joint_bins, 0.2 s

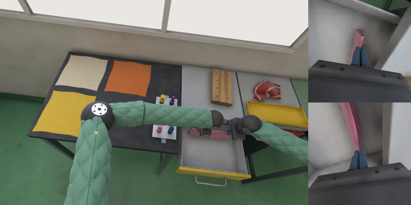R joints 80 57 -96 110 -110 72 -33, 752 -305 814, 18 0 -98, 98 -1 18, 3. L joints 85 14 -103 95 73 -75 -6, 754 -137 814, 17 0 -99, 99 -1 17, 3. Torso joints 651. Base. Camera 362 160 1709, 51 -2 -86, 8 -99 7

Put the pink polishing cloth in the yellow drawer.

125 131 127 134 117 124 135 14 127 128 125 135 117 129 138 14 128 128 128 128
